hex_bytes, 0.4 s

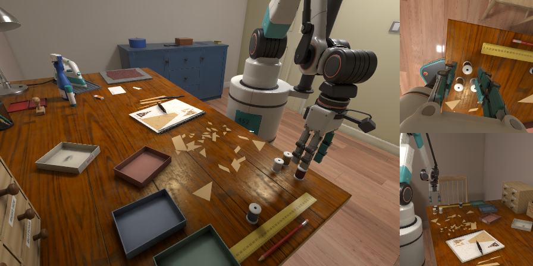R 328 341 435, 0 100 0, -86 0 -50, 52. Camera 425, 2 53 85, 100 -5 0

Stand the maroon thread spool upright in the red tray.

7F98179CD8008008009B2
